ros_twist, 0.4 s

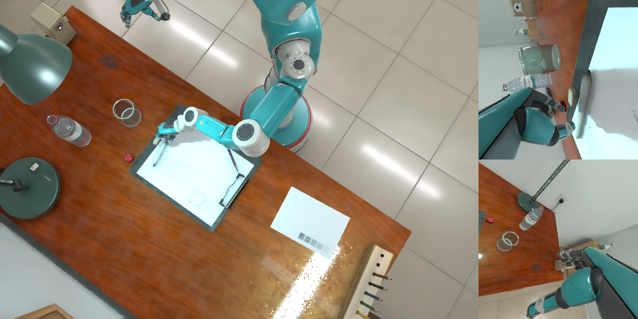R 428 0 364, 0 0 -100, 100 0 0, 63, tips 10 -8 81, 14 69 82, 3 70 83, -8 70 80, -19 69 68. L 471 216 38, 42 50 -76, -82 56 -9, 9, tips 10 -18 82, 10 -44 83, 4 -29 50, -7 -26 43, -14 -25 39. Camera 282 546 1180, -3 -20 -98, -98 17 0

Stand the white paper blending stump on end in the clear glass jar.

right_twist: {linear: {x: 0.000, y: 0.000, z: 0.000}, angular: {x: 0.00, y: 0.00, z: 0.00}}
right_gripper: {position: 0.063}
right_thumb: {thumb_x: 0.000, thumb_y: 0.000, thumb_z: 0.000}
right_index: {index_x: 0.000, index_y: 0.000, index_z: 0.000}
right_middle: {middle_x: 0.000, middle_y: 0.000, middle_z: 0.000}
right_ring: {ring_x: 0.000, ring_y: 0.000, ring_z: 0.000}
right_little: {little_x: 0.000, little_y: 0.000, little_z: 0.000}
left_twist: {linear: {x: 0.003, y: -0.001, z: -0.026}, angular: {x: 0.00, y: 0.00, z: 0.00}}
left_gripper: {position: 0.009}
left_thumb: {thumb_x: 0.000, thumb_y: 0.000, thumb_z: 0.000}
left_index: {index_x: 0.000, index_y: 0.000, index_z: 0.000}
left_middle: {middle_x: 0.000, middle_y: 0.000, middle_z: 0.000}
left_ring: {ring_x: 0.000, ring_y: 0.000, ring_z: 0.000}
left_little: {little_x: 0.000, little_y: 0.000, little_z: 0.000}
